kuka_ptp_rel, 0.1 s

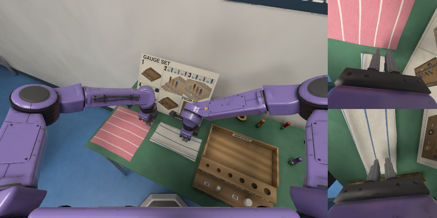R joints 103 29 50 109 73 64 -6, 427 -109 59, 0 0 -100, 90 -43 0, 18. L joints 92 22 63 86 -66 -74 -32, 515 77 59, 1 0 -100, 91 -42 1, 18. Torso joints 806. Base. Head 0 54. Camera 123 0 712, 59 0 -81, 0 -100 0

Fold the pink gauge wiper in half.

R: PTP_REL {A1 -1.08, A2 -3.78, A3 1.42, A4 -1.51, A5 -0.04, A6 0.75, A7 2.35}
L: PTP_REL {A1 0.50, A2 4.36, A3 -0.73, A4 3.03, A5 -1.47, A6 0.36, A7 -1.20}
